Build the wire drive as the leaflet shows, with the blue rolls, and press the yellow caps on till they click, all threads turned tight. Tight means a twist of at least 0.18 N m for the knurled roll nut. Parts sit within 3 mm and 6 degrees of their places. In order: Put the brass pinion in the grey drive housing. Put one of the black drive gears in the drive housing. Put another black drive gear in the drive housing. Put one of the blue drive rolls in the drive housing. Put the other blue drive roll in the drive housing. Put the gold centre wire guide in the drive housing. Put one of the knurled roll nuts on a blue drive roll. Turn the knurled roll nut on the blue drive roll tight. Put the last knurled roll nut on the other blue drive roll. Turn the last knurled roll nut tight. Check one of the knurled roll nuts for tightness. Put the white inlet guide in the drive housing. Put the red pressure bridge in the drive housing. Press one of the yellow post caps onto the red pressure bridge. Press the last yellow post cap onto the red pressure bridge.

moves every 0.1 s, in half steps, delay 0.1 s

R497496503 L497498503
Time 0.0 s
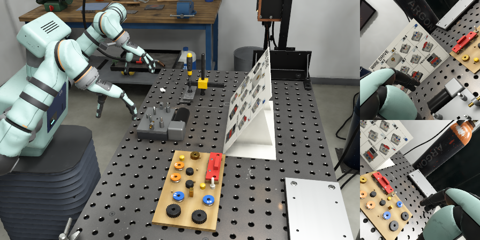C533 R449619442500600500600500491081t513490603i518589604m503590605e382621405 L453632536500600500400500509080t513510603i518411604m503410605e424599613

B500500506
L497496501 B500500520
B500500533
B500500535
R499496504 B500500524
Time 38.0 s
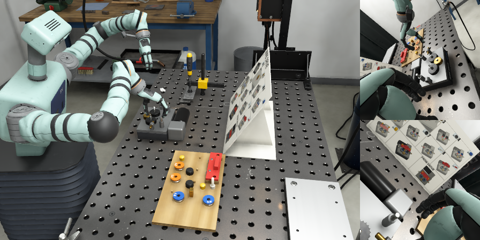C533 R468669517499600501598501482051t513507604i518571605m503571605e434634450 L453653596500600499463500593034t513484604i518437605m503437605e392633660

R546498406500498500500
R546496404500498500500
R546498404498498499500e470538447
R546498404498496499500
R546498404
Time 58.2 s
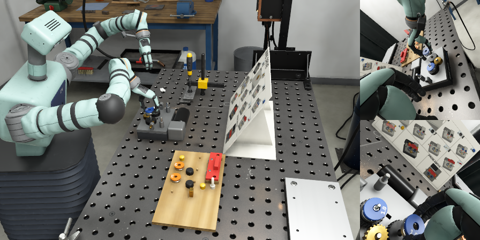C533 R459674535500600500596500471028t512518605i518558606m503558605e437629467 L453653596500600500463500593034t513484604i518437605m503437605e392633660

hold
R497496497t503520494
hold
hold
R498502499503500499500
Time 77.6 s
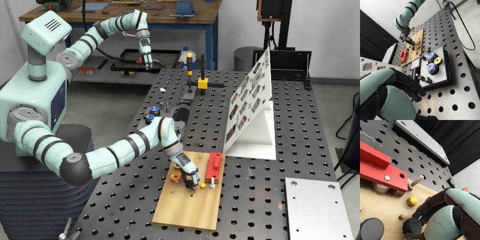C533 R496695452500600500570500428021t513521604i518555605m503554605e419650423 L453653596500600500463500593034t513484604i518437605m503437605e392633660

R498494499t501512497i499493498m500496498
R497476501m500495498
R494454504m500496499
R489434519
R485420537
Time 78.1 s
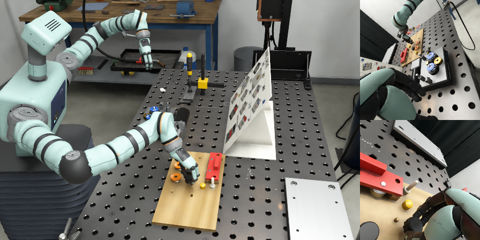C533 R495688453500600501570500428018t513523604i517555605m503553605e419647423 L453653596500600500463500593034t513484604i518437605m503437605e392633660

R480416550500498500500t501512497i500492498
R476420562500494500500t501514496i500491498m501495498
R471440577500484500500t501516495i500489497
R467464590499476502500t501516495m501494498
R465484596499472502500
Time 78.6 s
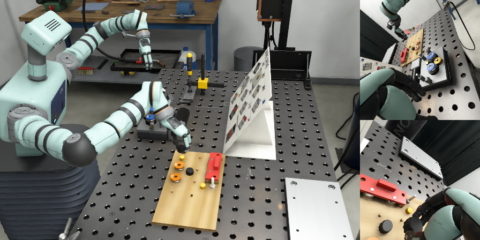C533 R489670471501600500576500435017t513524604i518555605m503553605e422637428 L453653596500600500463500593034t513484604i518437605m503437605e392633660

R463494599500468500500e526508534
R463498599500466500500
R464498598502466501500
R464496598502468501500
R462498597500468500500
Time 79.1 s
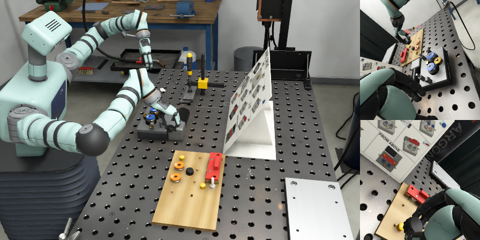C533 R480669498501600500592499461017t513524604i518555605m504553605e429636437 L453653596500600500463500593034t513484604i518437605m503437605e392633660

R461498599500466500500
R463496599502466501500e526516560
R464498598502468501500e524520564
R465498596502468501500e521516567
R463498595502468501500e519518568
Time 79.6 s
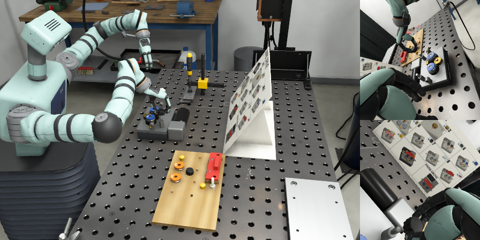C533 R470669526500600499600500491017t513524604i518555605m504553605e436637453 L453653596500600500463500593034t513484604i518437605m503437605e392632660

R463498593500468500500e514520568
R469504576500474500500e509522558
R476512555502484501500
R486516533502492501500t502513496i499491497
R492514516503496499500t502511497i499492498m500495498
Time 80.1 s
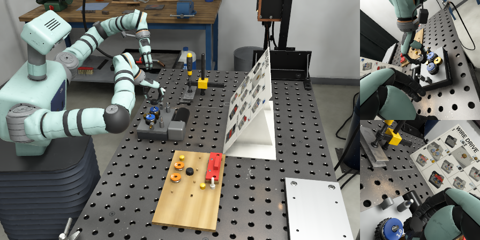C533 R463671548500600499599501514017t513524604i518555605m504553605e439641470 L453653596500600500463500593034t513484604i518437605m503437605e392632660

R494510506t502510498
R495504502i499493498m500496498
Rt501511497
R498498499
R499498497
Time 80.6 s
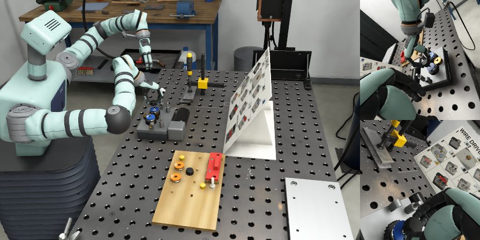C533 R462673550500600500599500515018t514523604i517555605m503552605e439643472 L453653596500600500463500593034t513484604i518437605m503437605e392632660

hold
hold
hold
R497496497
R498496495
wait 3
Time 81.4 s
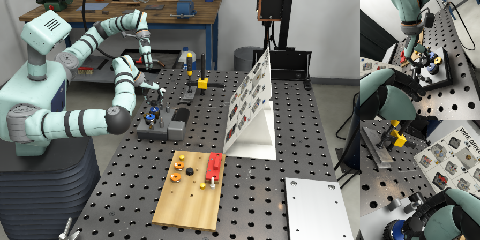C533 R462674549500600500599500515018t514523604i517555605m503552605e439643472 L453653596500600500463500593034t513484604i518437605m503437605e392632660

R497500497506500496500
R495504496509500493500
R495506496
R497508497503500499500
R498506499t499511497
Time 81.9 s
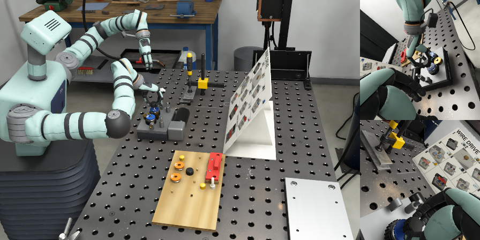C533 R462675549503600504599496515018t514523604i517555605m503552605e439645470 L453653596500600500463500593034t513484604i518437605m503437605e392632660

R498504499
R496502499
hold
hold
R499502497495500502500
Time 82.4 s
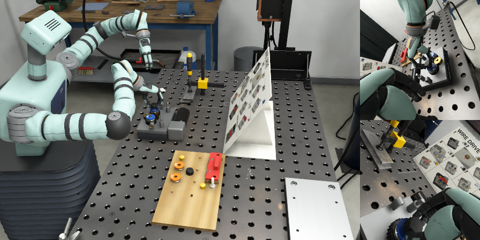C533 R462677549503600504599496515018t512523604i517555605m503553605e439647470 L453653596500600500463500593034t513484604i518437605m503437605e392632660

R499506497491506507500t501512497i500491498
R498502499494532506500
R498498499499562502500t502514496i500490497m500495498
R496498499500576500500t502515495
R497498497500572500500t503516495i499489496
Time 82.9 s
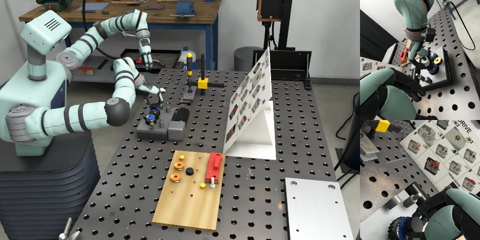C533 R462678549500600500599500483017t512524604i518554605m503552604e439638476 L453653596500600500463500593034t513484604i518437605m503437605e392632660

R499496497500544500500
R499496497500516500500
hold
hold
Rt503512497i499492498m500497499
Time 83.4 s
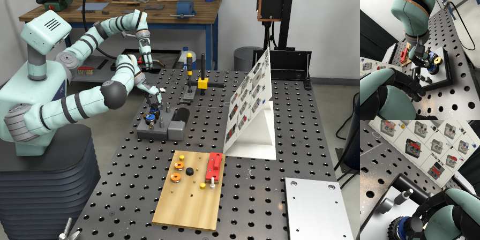C533 R462678549500600500590500456016t512524604i518554605m503552604e437627485 L453653596500600500463500593034t513484604i518437605m503437605e392633660

Rt501504499i500497499m500499500
Rt500499500i500501500m500501500
Rt500499500i500501500m500501500
Rt500499500i500502500m500502500
Rt500498500i500502500m500503500
Rt500495500i500506500m500508500
Rt501491500i500508500m500511500
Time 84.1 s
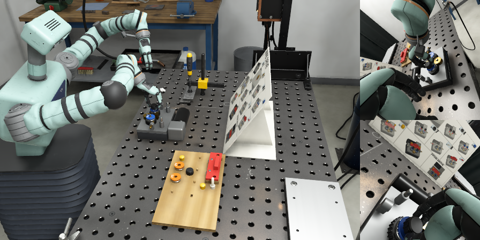C533 R462678549500600500590500457022t511521604i518557605m503554605e437627485 L453653596500600500463500593034t513484604i518437605m503437605e392632660

Rt501493500
hold
hold
hold
R499496497
R506496494
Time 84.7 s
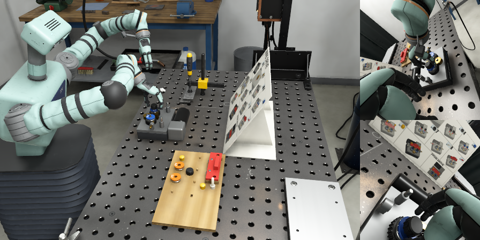C533 R462678549500600500590500457039t512513604i518565605m503565605e437627485 L453653596500600500463500593034t513484604i518437605m503437605e392632660

R515496493
R523496502
R526496509
R532496500t501503500
R532496488t502506500
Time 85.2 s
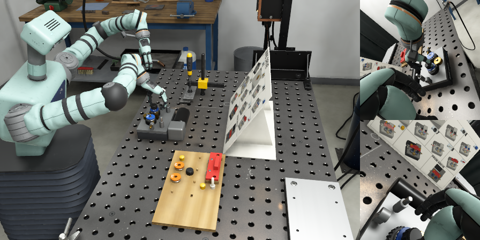C533 R467677550500600500590500456045t511508604i518565605m503565605e437629485 L453653596500600500463500593034t513484604i518437605m503437605e392632660

R521498471t500509500
R505498461t498510500
R487496464t494508500
R471496475t491503500
R462498493t492498500
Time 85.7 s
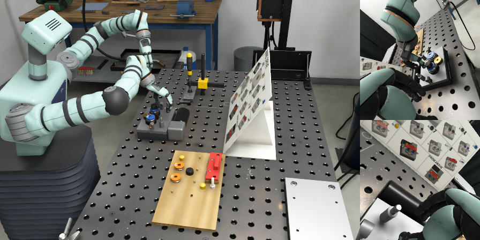C533 R471677544500600500590500456033t518519604i518565605m503565605e438630480 L453654596500600500463500593034t513484604i518437605m503437605e392632660

R464498511t495495500
R477498524t498494500
R491496531t500494501e500508532
R509496529t504494501
R523498519500500500500t507497501
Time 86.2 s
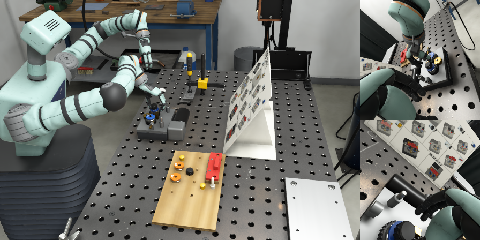C533 R465677547500600500590500457038t505514604i518565605m503565605e437628483 L453653596500600500463500593034t513484604i518437605m503437605e392633660

R530496504t510502501
R530496487t509507500
R523496472t506511500
R509498463t501513499
R489498464t496511499
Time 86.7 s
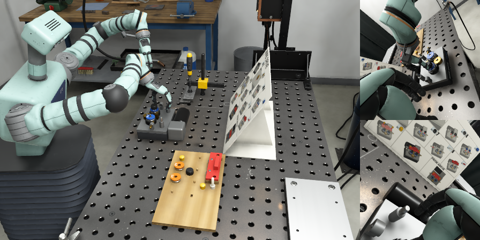C533 R471677548500600500590500457045t519507605i518565605m503565605e438631483 L453654596500600499463500593034t513484604i518437605m503437605e392633660

R473498474t491508499
R463496489t492501500
R463496508t491495501e499498510
R474498525t494491502
R488498534t497488502
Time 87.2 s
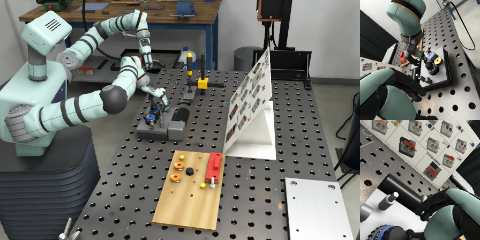C533 R465677544500600500590500457029t510524603i518565605m503565605e437628481 L453653595500600500463500593034t513484604i518437605m503437605e392632660

R506498532t502488502
R522498522t508492501
R532498505t511498501
R532498488t511504501
R523498472t507509500
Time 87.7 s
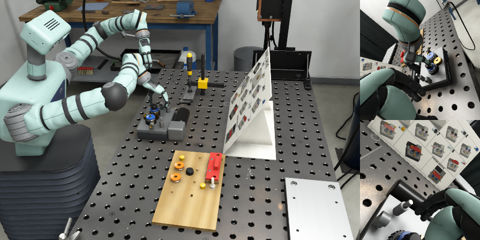C533 R468677550499600499590500457050t509503604i518565605m503565605e437630485 L453653596500600499463500593034t513484604i518437605m503437605e392633660

R507498462t502512500
R489496464t497513500
R473498474t491509500
R463498489t489502500e500498494
R462498506t490495501
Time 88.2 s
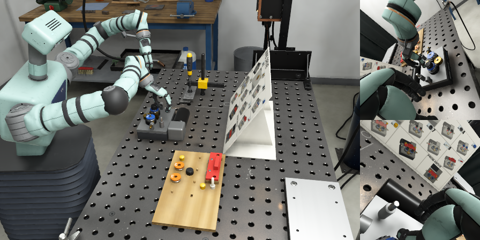C533 R470677543500600500590500456031t522521603i518565605m503565605e438629479 L453654596500600500463500593034t513484604i518437605m503437605e392632660

R472500524t491490501
R488500536t496486501
R505498534t501486501
R521498524t507489501
R532498507t510496501
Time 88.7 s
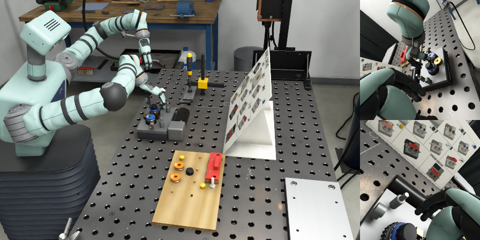C533 R465677548500600500590500457041t502511603i518565605m503565605e437628484 L453653596500600500463500593034t513484604i518437605m503437605e392632660

R532498488t510503501
R523496470t507507501
R509498461t502510501e506512470
R490498463t497512500e504506470
R474498470t494512500e500494475
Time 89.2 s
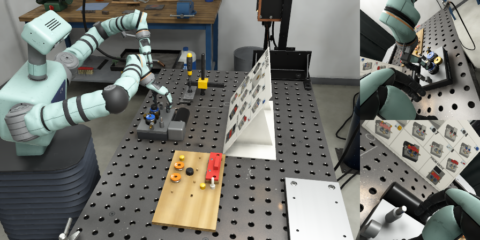C533 R471677546500600500590500456048t524504604i518565605m503565605e438631482 L453654596500600499463500593034t513484604i518437605m503437605e392633660

R465498484t487510500e499492491
R461498497t482507501e498494506
R468498512t477501502e499500521
R480498521t474494503
R498498523t474487503
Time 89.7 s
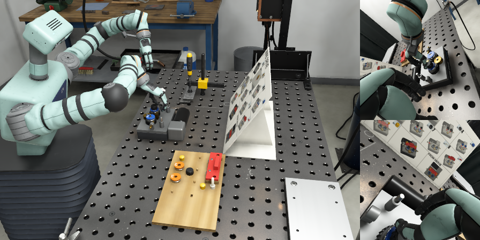C533 R466677546500600500589500455026t533527601i518565605m503565605e437628481 L454654596500600499463500593034t513484604i518437605m503437605e392632660

R513498517t475482503
R521500501t475481500
R524500485t477482498
R517500470t479485497
R504498459t479491496
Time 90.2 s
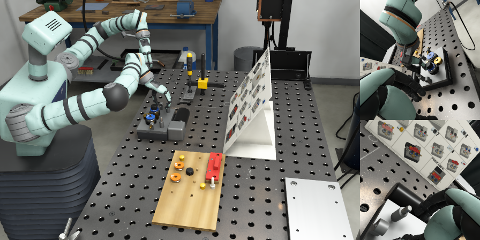C533 R471677549500600500590500456039t514514604i518565605m503565605e437630485 L453653596500600499463501593034t513484604i518437605m503437605e392633660

R483498458
R467498461t473501496
R457498477t469503496e501502485
R455500495t467503496
R457502515t467500497
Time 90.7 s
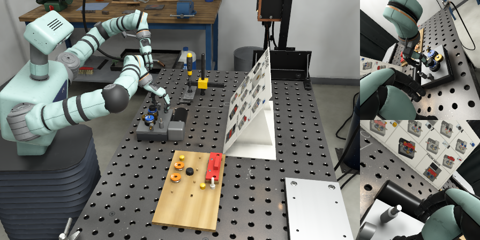C533 R468677545500600501589500454042t525510604i518565605m503565605e438628479 L453654596500600499463501593034t513484604i518437605m503437605e392633660

R459506526497486501500t470493498
R468506519497454501500t469487497
R487500502500422500500t476493495
R499500496502410501500t506500501e515610431
R503502499502408501500t516503503
